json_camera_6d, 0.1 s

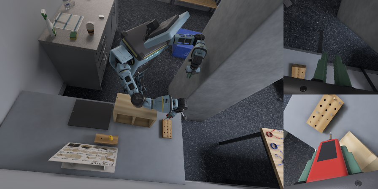R 237 165 1114, -20 46 86, -67 58 -46, 42. L 446 -165 1280, -6 57 82, 100 5 3, 14. Base. Camera 2058, 15 -47 -87
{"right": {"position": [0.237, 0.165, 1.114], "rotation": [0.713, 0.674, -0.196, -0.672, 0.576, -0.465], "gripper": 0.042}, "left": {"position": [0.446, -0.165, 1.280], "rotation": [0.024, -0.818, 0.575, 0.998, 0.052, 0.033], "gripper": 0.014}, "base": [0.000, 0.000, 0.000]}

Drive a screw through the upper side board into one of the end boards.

{"right": {"position": [0.223, 0.123, 1.083], "rotation": [0.715, 0.677, -0.176, -0.667, 0.585, -0.462], "gripper": 0.032}, "left": {"position": [0.446, -0.165, 1.280], "rotation": [0.024, -0.818, 0.575, 0.998, 0.052, 0.033], "gripper": 0.014}, "base": [0.000, 0.000, 0.000]}
